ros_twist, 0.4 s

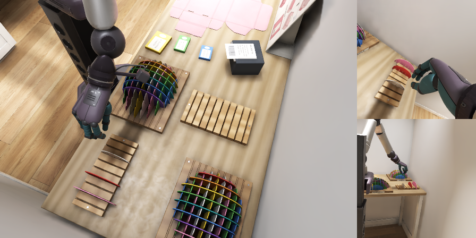R 478 -363 171, 3 -17 -99, 21 -96 17, 8, tips 15 35 125, 23 58 125, 6 58 125, -10 40 66, -21 39 59. Base. Camera 778 -460 754, -23 38 -90, 82 57 3

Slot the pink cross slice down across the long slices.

twist: {linear: {x: 0.058, y: -0.222, z: -0.063}, angular: {x: -0.01, y: -0.01, z: 0.02}}
gripper: {position: 0.008}
thumb: {thumb_x: 0.000, thumb_y: 0.000, thumb_z: 0.000}
index: {index_x: 0.000, index_y: 0.000, index_z: 0.000}
middle: {middle_x: 0.000, middle_y: 0.000, middle_z: 0.000}
ring: {ring_x: 0.000, ring_y: 0.000, ring_z: 0.000}
little: {little_x: 0.000, little_y: 0.000, little_z: 0.000}
cmd_vel: {linear: {x: 0.000, y: 0.000}, angular: {z: 0.000}}
